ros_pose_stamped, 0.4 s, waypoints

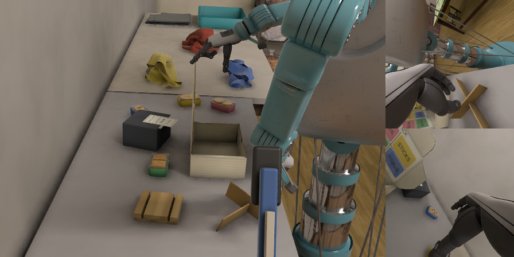R 449 -210 194, 36 -5 -93, 79 55 27, 72, tips 15 -12 123, 16 105 124, 6 44 74. L 146 300 97, 42 -19 -89, 37 93 -2, 23, tips 15 -27 124, 21 -65 125, 4 -66 125. Base. Camera -5 1226 641, 30 -86 -41, -94 -35 5
right_pose: {position: {x: 0.4489, y: -0.2099, z: 0.1941}, orientation: {x: 0.468, y: 0.865, z: 0.066, w: 0.170}}
right_gripper: {position: 0.0718}
right_thumb: {thumb_x: 0.0152, thumb_y: -0.0123, thumb_z: 0.1230}
right_index: {index_x: 0.0155, index_y: 0.1053, index_z: 0.1238}
right_middle: {middle_x: 0.0061, middle_y: 0.0437, middle_z: 0.0742}
left_pose: {position: {x: 0.1463, y: 0.2999, z: 0.0975}, orientation: {x: 0.183, y: 0.954, z: -0.054, w: 0.233}}
left_gripper: {position: 0.0235}
left_thumb: {thumb_x: 0.0153, thumb_y: -0.0269, thumb_z: 0.1240}
left_index: {index_x: 0.0210, index_y: -0.0647, index_z: 0.1249}
left_middle: {middle_x: 0.0044, middle_y: -0.0661, middle_z: 0.1249}
base: {forward: 0.0000, left: 0.0000, turn_left: 0.000}

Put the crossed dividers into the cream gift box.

right_gripper: {position: 0.0715}
right_thumb: {thumb_x: 0.0150, thumb_y: -0.0120, thumb_z: 0.1231}
right_index: {index_x: 0.0156, index_y: 0.1056, index_z: 0.1242}
right_middle: {middle_x: 0.0064, middle_y: 0.0431, middle_z: 0.0748}
left_pose: {position: {x: 0.1441, y: 0.3044, z: 0.0967}, orientation: {x: 0.197, y: 0.950, z: -0.049, w: 0.237}}
left_gripper: {position: 0.0241}
left_thumb: {thumb_x: 0.0151, thumb_y: -0.0272, thumb_z: 0.1246}
left_index: {index_x: 0.0210, index_y: -0.0665, index_z: 0.1247}
left_middle: {middle_x: 0.0034, middle_y: -0.0665, middle_z: 0.1255}
